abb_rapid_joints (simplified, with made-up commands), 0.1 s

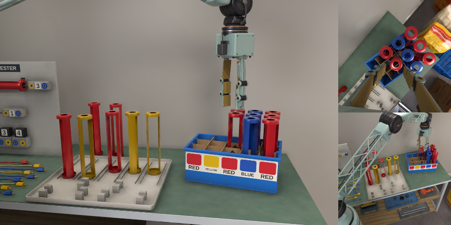R joints 1 58 54 0 67 0, 1060 -11 1097, 1 0 -100, 0 -100 0, 69. Torso joints 239. Base. Camera 374 -948 1311, 41 89 -22, 91 -42 -1
MoveAbsJ [0.5,58.1,54.2,-0.2,67.3,-0.4], v10, fine, tool0;
g_MoveTo 68.5;
Set_torso [239.5];
Set_base [0.0,0.0,0.0];

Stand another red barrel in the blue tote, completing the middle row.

MoveAbsJ [-0.5,54.7,60.8,-0.2,64.4,0.6], v300, fine, tool0;
Set_base [0.0,0.1,0.0];
